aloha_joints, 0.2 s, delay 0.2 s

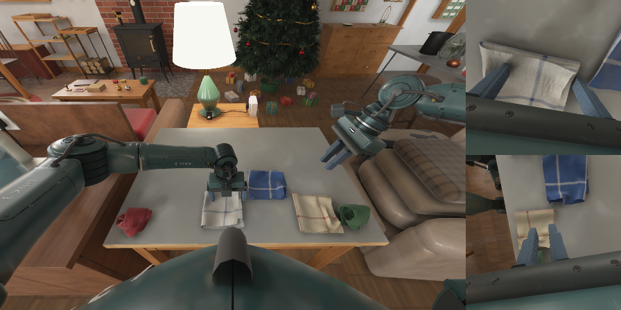R joints 112 65 -117 105 -65 71 -61, 431 -264 970, -3 34 -94, 100 9 0, 18. L joints 73 16 -101 86 -105 72 75, 436 16 777, 1 -3 -100, 1 -100 3, 100. Torso joints 389. Base. Head 0 45. Camera 110 0 1319, 71 0 -71, 0 -100 0
[1.281, 0.274, -1.768, 1.507, -1.838, 1.255, 1.304, 0.91, 1.955, 1.127, -2.044, 1.840, -1.138, 1.233, -1.073, 0.16, 0.389, 0.000, 0.000, 0.000, -0.001, 0.786]

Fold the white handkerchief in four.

[1.312, 0.291, -1.745, 1.549, -1.813, 1.282, 1.314, 0.90, 1.955, 1.127, -2.044, 1.839, -1.138, 1.233, -1.073, 0.16, 0.389, 0.000, 0.000, 0.000, -0.001, 0.787]
